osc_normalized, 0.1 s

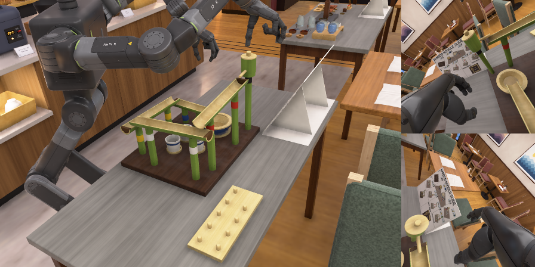R 647 -106 427, 0 0 -100, 98 17 0, 90, tips 15 -5 124, 24 99 126, 7 99 125, -10 41 66, -21 40 59. L 448 161 280, 0 0 -100, -97 24 0, 37, tips 15 -21 124, 24 -73 125, 6 -73 125, -10 -40 66, -21 -39 60. Base. Camera 478 -1227 801, -4 84 -54, 100 1 -6

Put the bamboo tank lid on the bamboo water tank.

done
